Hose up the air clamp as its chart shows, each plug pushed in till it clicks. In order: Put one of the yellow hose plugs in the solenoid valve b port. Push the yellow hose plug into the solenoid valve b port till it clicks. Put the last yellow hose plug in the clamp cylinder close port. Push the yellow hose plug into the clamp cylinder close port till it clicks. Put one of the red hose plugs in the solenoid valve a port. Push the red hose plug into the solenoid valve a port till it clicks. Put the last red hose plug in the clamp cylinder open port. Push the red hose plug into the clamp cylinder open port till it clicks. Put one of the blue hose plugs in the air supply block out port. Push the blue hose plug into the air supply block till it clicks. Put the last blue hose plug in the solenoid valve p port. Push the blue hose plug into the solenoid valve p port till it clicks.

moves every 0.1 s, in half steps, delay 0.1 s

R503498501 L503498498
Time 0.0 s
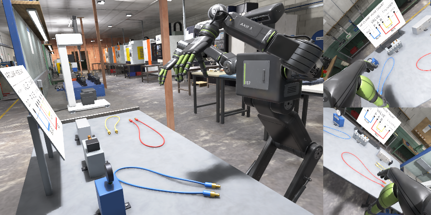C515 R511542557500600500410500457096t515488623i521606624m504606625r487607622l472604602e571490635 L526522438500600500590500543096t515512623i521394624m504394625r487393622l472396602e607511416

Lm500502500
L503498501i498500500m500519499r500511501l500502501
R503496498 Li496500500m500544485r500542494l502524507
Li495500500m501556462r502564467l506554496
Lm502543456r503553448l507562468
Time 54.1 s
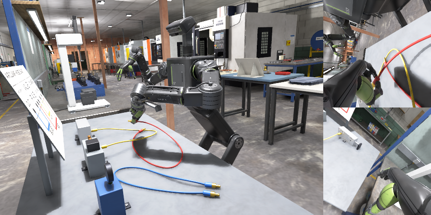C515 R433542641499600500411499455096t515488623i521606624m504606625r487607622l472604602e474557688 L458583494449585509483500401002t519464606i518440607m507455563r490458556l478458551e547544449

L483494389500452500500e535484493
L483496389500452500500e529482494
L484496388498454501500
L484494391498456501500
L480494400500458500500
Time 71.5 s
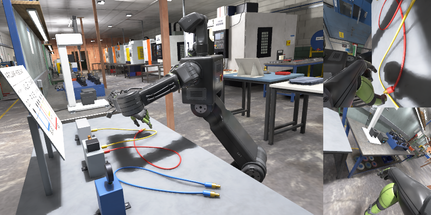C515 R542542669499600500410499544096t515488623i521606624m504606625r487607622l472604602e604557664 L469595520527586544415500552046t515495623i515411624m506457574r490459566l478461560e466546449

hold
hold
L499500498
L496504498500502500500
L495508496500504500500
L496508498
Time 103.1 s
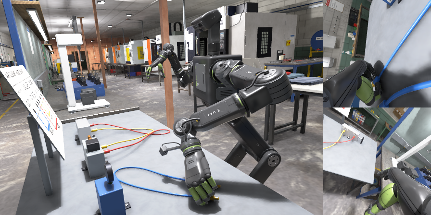C515 R487542632499600500401499484096t515488623i521606624m504606625r487607622l472604602e541557665 L527605379548586483531501595002t518467605i519442606m506457571r490460563l479461557e581531405

Lt502484491i503517489m500500497r500500497
Lm500500497r500500497l500500498
Lt502481490i505521488m500500497r500500497l500500498
Li504521487m500500497l500500498
L500500500m500500497r500499497l500499498
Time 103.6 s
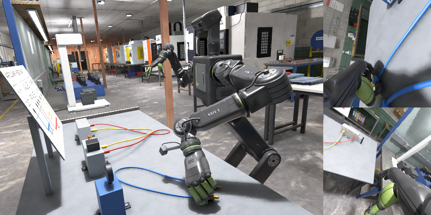C515 R487542633499600500401499484096t515488623i521606624m504606625r487607622l472604602e541557665 L527605379548586483531501595002t519466606i518442607m506457567r491460559l479461554e581531405

L500496500
L498488501500502500500t501481489m500499498l500499499
L496478500500510500500t501483490i504519487m500499498r499499499l500499499
L489470502500520500500t500487493i503516490m500499498r499499498l500499498
L483470503500532500500t500492496i502512493m500499498
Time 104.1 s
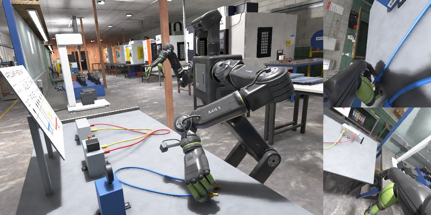C515 R487542632499600500401499484096t515488623i521606624m504606625r487607622l472604602e541557665 L526601379547586479539501592002t518466606i519442608m506456563r490459557l478459551e583528405

L480472505500542500500t500493496i502511493r500499499l500499499
L480474505500546500500r500498500
L479476503500546500500r500498500
L476476503500546500500t500492496i503512493e530480508
L477474504500546500500e531482509
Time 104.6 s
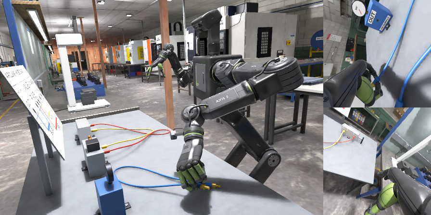C515 R487542632499600500401499484096t515488623i521606624m504606625r487607622l472604602e541557665 L519595379535585462573501568002t518466606i520442608m506455562r490457556l478458550e590522406

L477474504501546502500t500490495i501514491
L479476503503546501500t502488494i496514490m500500501
L477476504503546501500t504486493i496515489
L476474503501546502500t505484491i501519486
L476476503501546502500t504482489i503521483
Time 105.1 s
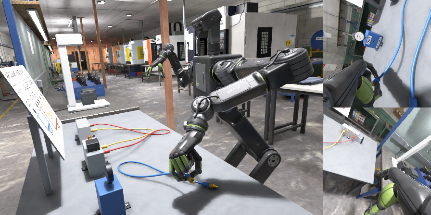C515 R487542632499600500401499484096t515488623i521606624m504606625r487607622l472604602e541557665 L512588380516586451595500531002t517466606i519443608m506455563r490457556l478458550e598516409

L476478503500546500500i504521484
L473484505500548500500
L471488506501548502500
L470492504501546502500
L469492502500546500500
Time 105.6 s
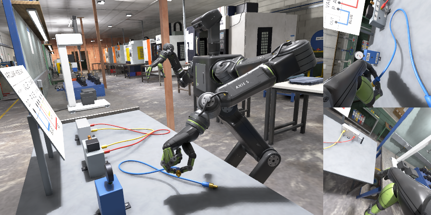C515 R487542632499600500401499484096t515488623i521606624m504606625r487607622l472604602e541557665 L504584381493586449599500487002t518466606i519443608m506455563r490457556l478458550e598510411

L469494502500542500500e479488496
L473494502498536501500e487510494
L474494504500536500500e497536490
L472494503500542500500t502485492i504518486m500500499
L466494506501546502500t502489495i503515490r500499499
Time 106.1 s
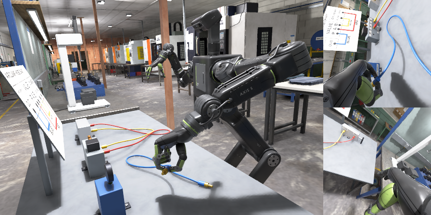C515 R487542632499600500401499484096t515488623i521606624m504606625r487607622l472604602e541557665 L496583382475586455587499451002t518466606i519443608m506455563r490457556l478458550e595515409

L465494507500548500500t502492496i503513491
L465494507500548500500t501489495i503515489
L466494506500548500500t501487493i504516488r500501500
L466494506500546500500t501484492i504518486
L463494501500540500500t502482490i505520484
